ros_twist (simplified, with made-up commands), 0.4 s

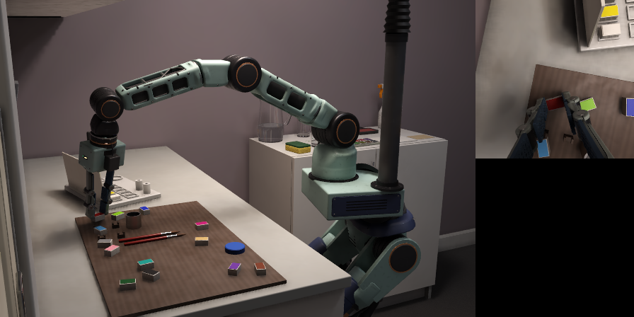R 707 154 48, 16 -18 -97, -76 -65 0, 29. Base. Camera 534 1446 482, -14 -96 -24, -99 15 -1

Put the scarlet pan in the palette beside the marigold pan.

twist: {linear: {x: -0.080, y: -0.121, z: 0.063}, angular: {x: 0.00, y: 0.00, z: -0.07}}
gripper: {position: 0.019}
cmd_vel: {linear: {x: 0.000, y: 0.000}, angular: {z: 0.000}}
